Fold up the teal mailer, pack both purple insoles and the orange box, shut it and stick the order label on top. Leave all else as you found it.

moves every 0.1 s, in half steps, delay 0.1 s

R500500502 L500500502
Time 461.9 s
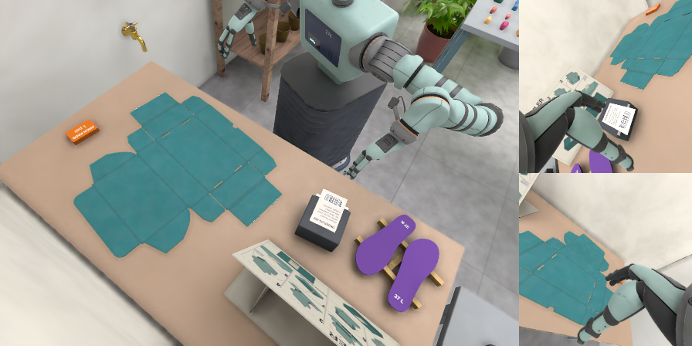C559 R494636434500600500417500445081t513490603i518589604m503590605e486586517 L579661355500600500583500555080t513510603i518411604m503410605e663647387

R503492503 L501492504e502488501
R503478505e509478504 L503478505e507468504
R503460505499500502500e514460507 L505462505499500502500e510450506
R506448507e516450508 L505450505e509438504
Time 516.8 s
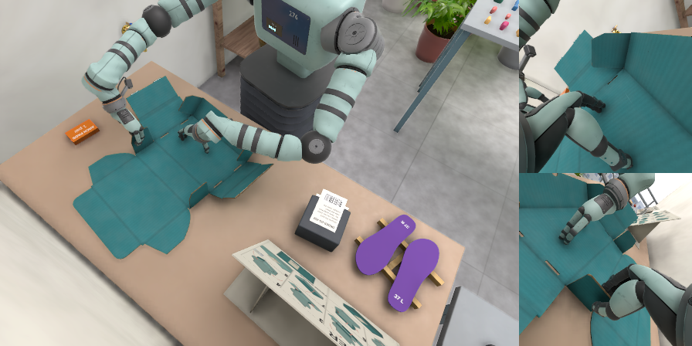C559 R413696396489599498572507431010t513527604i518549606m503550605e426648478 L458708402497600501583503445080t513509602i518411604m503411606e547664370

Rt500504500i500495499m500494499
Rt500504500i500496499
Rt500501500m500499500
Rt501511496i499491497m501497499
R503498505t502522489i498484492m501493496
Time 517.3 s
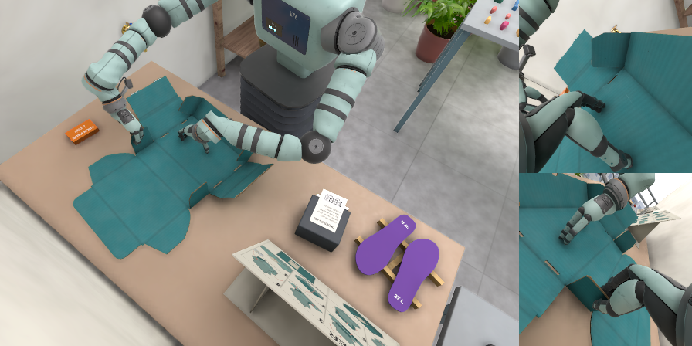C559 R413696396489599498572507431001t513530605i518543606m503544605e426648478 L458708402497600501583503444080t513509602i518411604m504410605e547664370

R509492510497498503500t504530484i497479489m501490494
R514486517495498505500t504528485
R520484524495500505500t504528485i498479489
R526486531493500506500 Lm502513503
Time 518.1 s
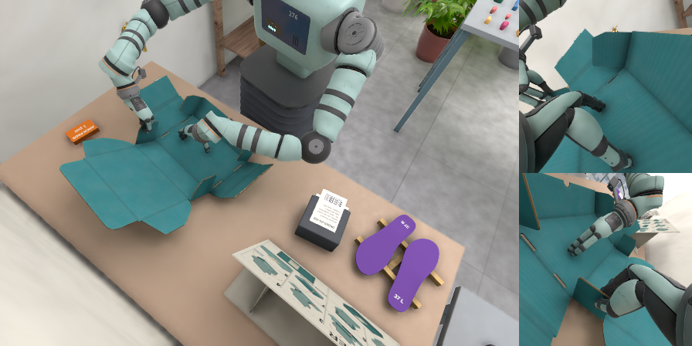C559 R421691404481598490572507431000t512532604i517541605m506542604e421651494 L458708402497600501583503444080t514509602i518411604m505410605e547664370

R536516539493500506500
R534522537493500506500t506529484 Lt498497501
R530526532493498506500 Lm500513503
R525528525495498505500
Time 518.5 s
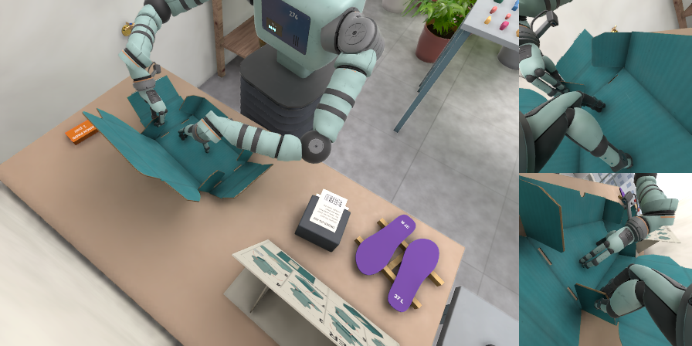C559 R428693412475595483572507431000t512532604i517541605m506542603e421654505 L458708402497600501583503444080t513509602i518411604m504410605e547664370

R517528520497500505500 Lm500513502
R509526512 Lt499497500
R503526503
R500526500 Lm500512503
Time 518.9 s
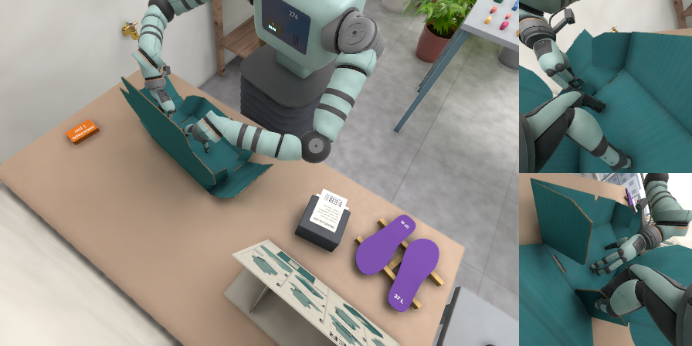C559 R432697416471594479572507431000t512532604i517541605m506542603e422657511 L458708403497600501583503444080t513509602i518411604m504411605e547664371

R498528499
hold
Rt504529485i498480489 Lt501498501m501513503
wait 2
Lm501513503
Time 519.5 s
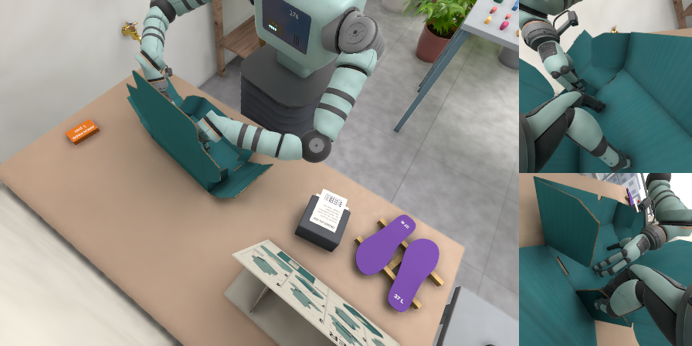C559 R433699416471594479572507431000t512531604i518541605m506541603e423658511 L458708403497600501583503444080t512509602i518411604m503410605e547664371

hold
Lt502498500
hold
hold
hold
Lt502498501m501514503
hold
Lt503498501
hold
hold
Lt503498500
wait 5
Lt503498500m501514502
hold
Lt504498501
Lt504498501
hold
hold
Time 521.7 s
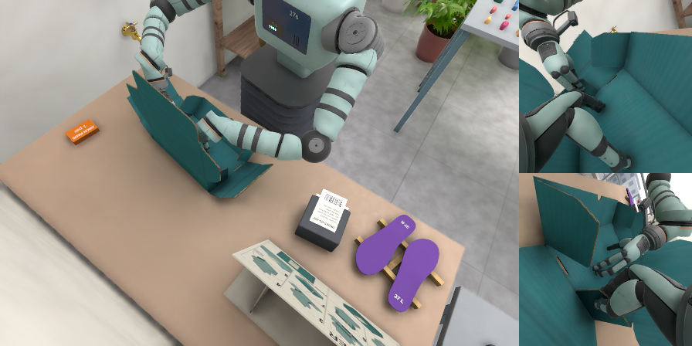C559 R433699416471594479572507431000t512531604i518541605m506541603e423658511 L458708403497600501583503444080t513509602i518411604m503410605e547664371

hold
hold
Lm501514503
hold
hold
hold
Lt504498500
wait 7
Lm501515503
hold
hold
hold
hold
hold
Lm501515504
hold
hold
hold
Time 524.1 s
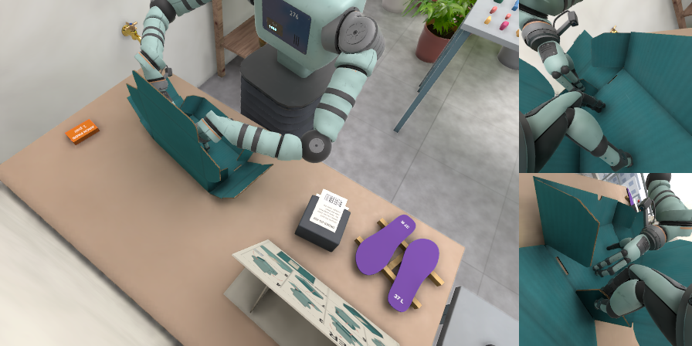C559 R433699416471594479572507431000t512531604i518541605m506541603e423658511 L458708402497600501583503444080t514508602i518411604m504410606e547664371

Lm501515502
hold
hold
Lm501515502
Lt502498500
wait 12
L514484499494492501500t500487504i500505501m500510501
L526440504493486512500t499488503i500511501m500513500
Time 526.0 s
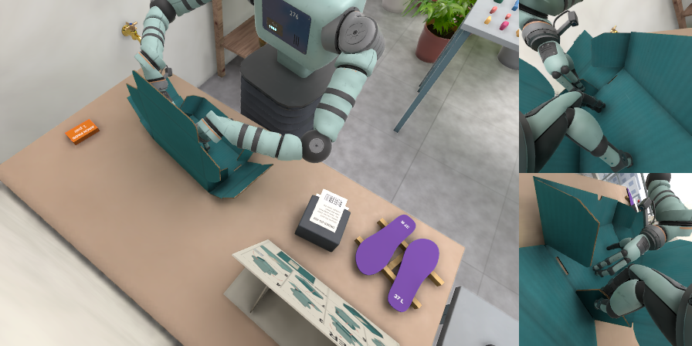C559 R433699416471594479572507431000t512531604i518541605m506541603e423658511 L458708402497600501583503444080t514508602i518411604m504410605e547664371

R494520499 L541422525488486517500i500513501m500508499e544492477
L557434548483490516500t499493500i500504501m500498499e540502488
L566452566481494513500t500480498i500510501m500503499e529510499
L570472578480498509500t500500499i500502500e517520510
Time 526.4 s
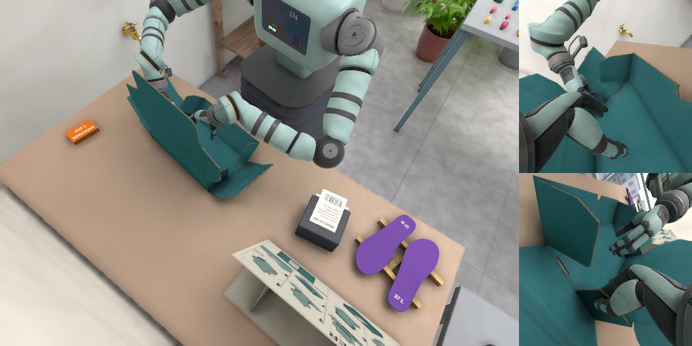C559 R433699416472594480572507431000t512531604i518540605m506541603e423658511 L465696406487599493587508451060t513497605i518423606m504424606e557663366

L568490584478498510500t500492500i500507500m500507500e506538525
L562508588476498512500t500510500i500498499m500501500
L555532583478498512500
L541548568482498509500
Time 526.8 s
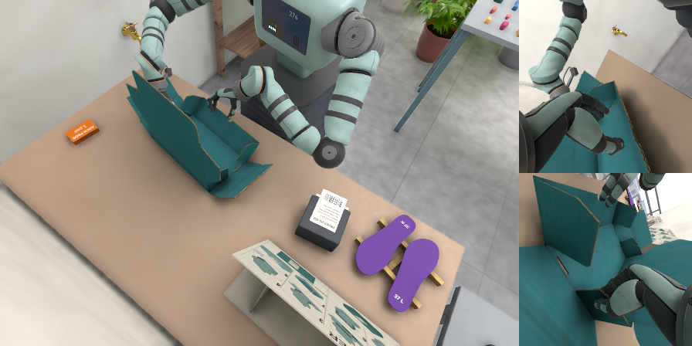C559 R433699416472594480572507431000t512531604i518541605m506541603e423658511 L481691425476594474587509452048t513488605i518428606m504427605e559671372

L513548530489500505500
L486540491498500500500
L469518466505500497500
R494520499499498502500 L461496458509502494500e485460463
